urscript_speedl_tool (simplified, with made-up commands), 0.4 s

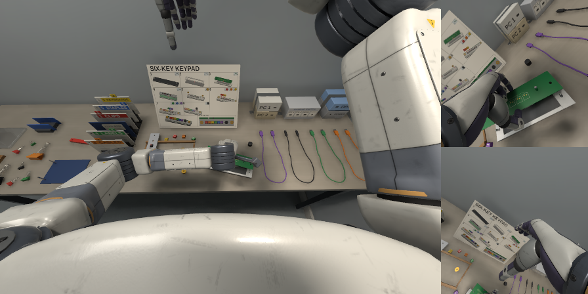R -113 166 450, 0 100 0, 0 0 100, 96, tips 15 -12 123, 21 106 124, 4 106 125, -13 107 122, -28 104 102. L 45 575 302, 0 100 0, -23 0 -97, 30, tips 16 -16 110, 16 -77 111, 7 -45 63, -10 -43 56, -22 -42 51. Base. Head 0 58. Camera 628, 0 85 53, 100 0 0

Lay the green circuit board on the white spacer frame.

right: speedl(in_tool([0.000, 0.000, 0.000, 0.00, 0.00, 0.00]), a=5)
right: rq_move(0)
right: set_thumb([0.000, 0.000, 0.000])
right: set_index([0.000, 0.000, 0.000])
right: set_middle([0.000, 0.000, 0.000])
right: set_ring([0.000, 0.000, 0.000])
right: set_little([0.000, 0.000, 0.000])
left: speedl(in_tool([0.000, 0.041, 0.032, 0.00, 0.27, 0.02]), a=5)
left: rq_move(215)
left: set_thumb([0.000, 0.000, 0.000])
left: set_index([0.000, 0.000, 0.000])
left: set_middle([0.000, 0.000, 0.000])
left: set_ring([0.000, 0.000, 0.000])
left: set_little([0.000, 0.000, 0.000])
set_base([0.000, 0.000, 0.000])
set_head([0.00, 0.00])
